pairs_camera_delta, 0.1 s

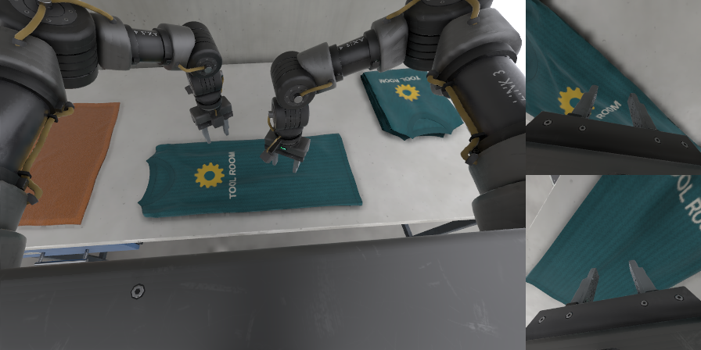R 68 -32 658, 4 52 85, -90 -35 26, 55. L -150 -131 710, -3 52 85, 84 -46 30, 55. Base. Camera 1441, 0 -47 -88

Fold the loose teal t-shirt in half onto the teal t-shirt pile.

R: position x=-31 y=+26 z=-9 rotation rx=+0.7 ry=-5.1 rz=-7.4 grip=+2 | L: position x=+33 y=+5 z=+3 rotation rx=+1.0 ry=+4.8 rz=+7.6 grip=+2 | base forward=+0 left=+0 turn_left=+0.0
